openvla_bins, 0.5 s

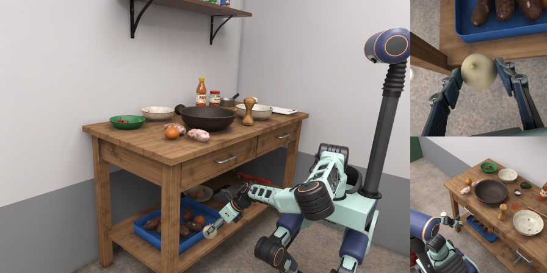R 30 413 1306, -55 69 48, 50 -18 84, 60. Camera 946, 5 -96 -28

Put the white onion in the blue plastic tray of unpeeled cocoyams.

134 127 213 161 182 150 93
